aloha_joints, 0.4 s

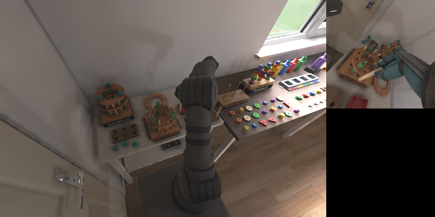R joints 9 34 -33 84 51 90 -128, 460 -137 227, 2 2 -100, 23 97 2, 4, tips 13 31 104, 20 48 106, 5 48 105. Torso joints 576. Base. Camera 12 132 744, 61 -22 -76, -34 -94 0
[0.158, 0.585, -0.572, 1.466, 0.894, 1.566, -2.236, 0.05, 0.013, 0.031, 0.104, 0.020, 0.048, 0.106, 0.005, 0.048, 0.105, 0.576, 0.000, 0.000, 0.000]

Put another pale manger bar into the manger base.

[0.093, 0.576, -0.526, 1.488, 0.899, 1.526, -2.215, 0.00, 0.012, 0.038, 0.102, 0.019, 0.042, 0.104, 0.005, 0.043, 0.103, 0.576, 0.000, 0.000, 0.000]
